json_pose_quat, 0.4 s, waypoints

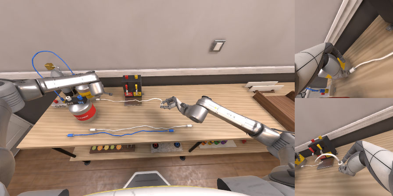R 556 -132 133, 21 81 -54, 97 -26 -1, 6, tips 16 34 135, 17 62 135, 7 49 68, -11 47 60. L 721 357 92, 11 40 -91, -98 -12 -17, 17, tips 15 -28 134, 17 -75 136, 6 -47 80, -11 -44 72. Base. Camera 135 -4 664, 68 -4 -73, -5 -100 0
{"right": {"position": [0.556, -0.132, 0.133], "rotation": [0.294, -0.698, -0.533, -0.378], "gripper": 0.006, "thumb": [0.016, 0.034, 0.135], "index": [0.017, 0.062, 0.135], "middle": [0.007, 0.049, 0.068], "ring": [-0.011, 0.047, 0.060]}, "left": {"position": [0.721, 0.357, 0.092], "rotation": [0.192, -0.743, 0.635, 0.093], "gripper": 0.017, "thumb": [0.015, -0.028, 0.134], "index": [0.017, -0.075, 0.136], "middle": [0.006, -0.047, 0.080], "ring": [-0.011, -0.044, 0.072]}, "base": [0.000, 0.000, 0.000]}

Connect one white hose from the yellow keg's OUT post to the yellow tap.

{"right": {"position": [0.556, -0.133, 0.133], "rotation": [0.295, -0.697, -0.533, -0.377], "gripper": 0.000, "thumb": [0.019, 0.054, 0.128], "index": [0.020, 0.043, 0.127]}, "left": {"position": [0.742, 0.392, 0.037], "rotation": [0.232, -0.678, 0.670, 0.194], "gripper": 0.018, "index": [0.016, -0.076, 0.136]}}
